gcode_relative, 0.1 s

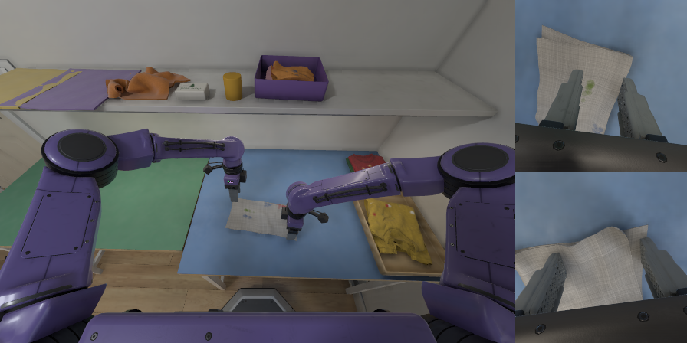R 393 -128 15, -1 0 -100, -99 16 1, 80. L 496 88 79, -21 1 -98, 97 -9 -21, 40. Base. Head 0 50. Camera 127 0 661, 64 0 -77, 0 -100 0

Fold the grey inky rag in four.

T1 G91 G1 X0.0 Y0.1 Z3.3 A-0.1 B-0.2 C0.2 S80.5
T2 G91 G1 X-1.3 Y0.1 Z0.2 A0.0 B-0.5 C0.2 S39.9
